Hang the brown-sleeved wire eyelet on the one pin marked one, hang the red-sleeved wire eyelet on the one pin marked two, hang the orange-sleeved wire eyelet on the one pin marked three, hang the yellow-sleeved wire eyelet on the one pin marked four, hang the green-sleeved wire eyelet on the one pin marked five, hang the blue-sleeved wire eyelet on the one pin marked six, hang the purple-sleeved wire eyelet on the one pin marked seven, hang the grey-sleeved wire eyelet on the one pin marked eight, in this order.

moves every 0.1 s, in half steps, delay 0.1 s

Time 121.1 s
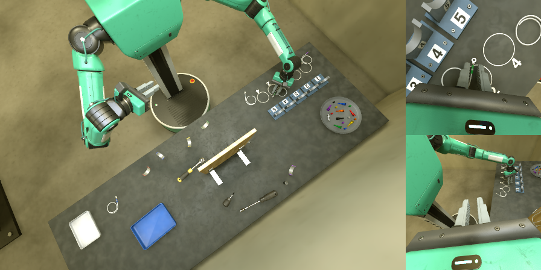C577 R446659336553548570580499440016e363708299 L591791383483594469412500548015e553720478

L497508500499502498500
L497508500
L498508501
L497508502
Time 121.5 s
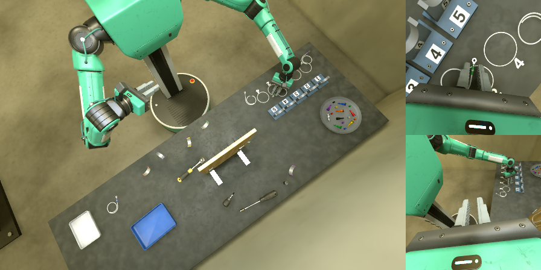C577 R446659336553548570580499440016e363708299 L591793383483594469413500549015e553720478

L498506501
L497504500
L497502500
hold
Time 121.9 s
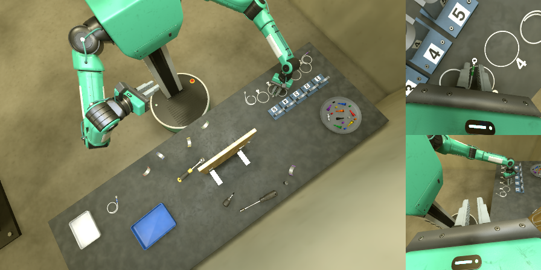C577 R446659336553548570580499440016e363708299 L591795383483594469413501549015e552721477

L498498501
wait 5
L498498501500500500484
hold
hold
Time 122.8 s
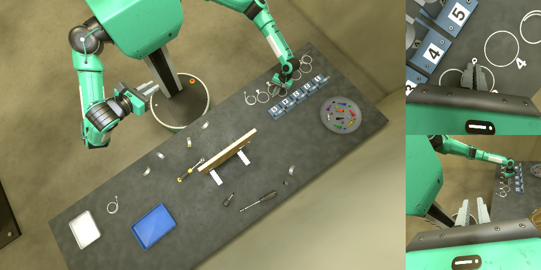C577 R446659336553548570580499440016e363708299 L591795383483594469413500549004e552721477

hold
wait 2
L497478500
L496452501500502500500
L497416502502510499500
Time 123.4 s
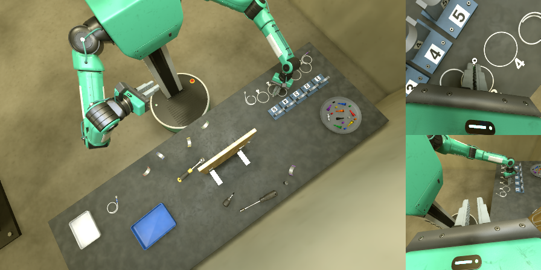C577 R446659336553548570580499440016e363708299 L591792383483594469413500549003e552721477

L495392503502522499500
L495376503500548500500
L493376505501572502500
L492386506501586502500
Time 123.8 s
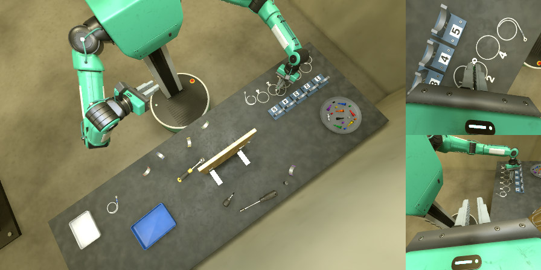C577 R446659336553548570580499440016e363708299 L591770384477594474427501568003e557713480

L493396507500592500500
L493404507500594500500
L493404507502594499500e528456442
L489406505503592500500e531436449
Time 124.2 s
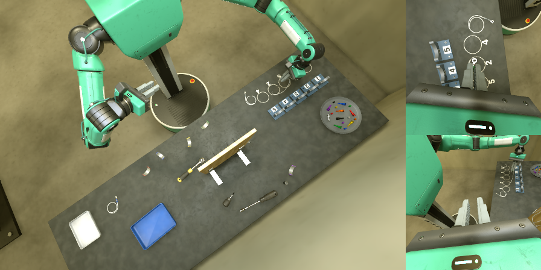C577 R446659336553548570580499440016e363708299 L590749385466594494484501599003e563705471

L487406502501592502500e534416454
L482408495500594500500e531408457
L476410490500594500500e525408456
L467416484502592499500e520410455
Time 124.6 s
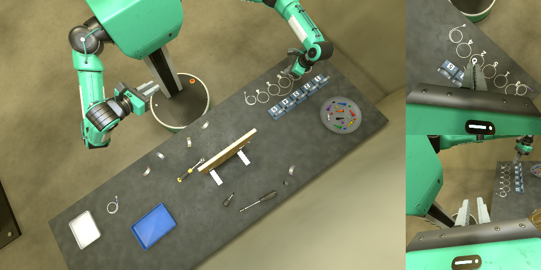C577 R446659336553548570580499440016e363708299 L587730384470594517549500587003e570689463

L462422477502592499500e514410454
L454432469500590500500e508416448
L447440462500592500500e503414444
Re498500501 L440454459500592500500e497414446
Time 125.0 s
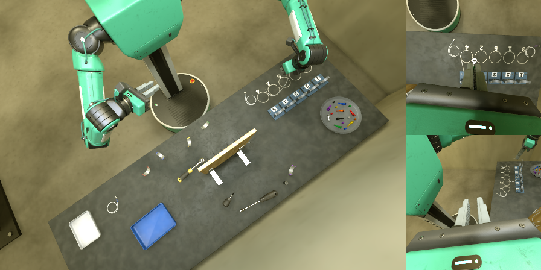C577 R446659336553548570580499440016e363708299 L580715379487594532592500539003e573670454

L436462454500594500500e492410442
L436472450500592500500e485410440
L433478446500590500500e483436441
L432486445500590500500e483462441
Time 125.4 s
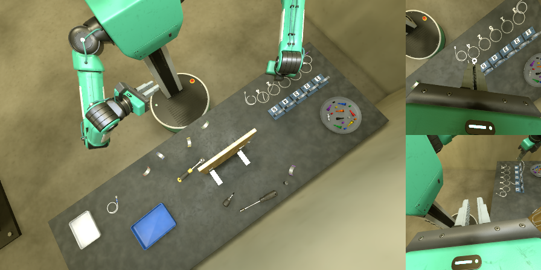C577 R446659336553548570580499440016e363708299 L567708369510593534596500472003e571652444

L431494446502590499500
L432496445504592495500
L432496445508590490500
L434494444509588482500e473478433
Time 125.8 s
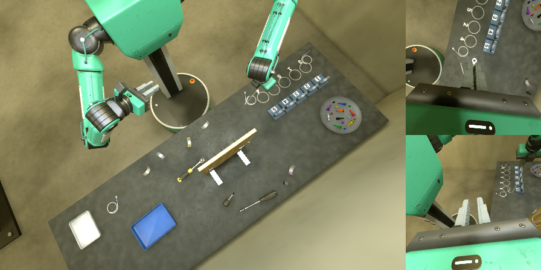C577 R446659336553548570580499440016e363708299 L553707356531592523559500419003e568646433

L438494443508586473500e469472434
L440492445506584467500
L437492441502586464500
L436492440496584466500
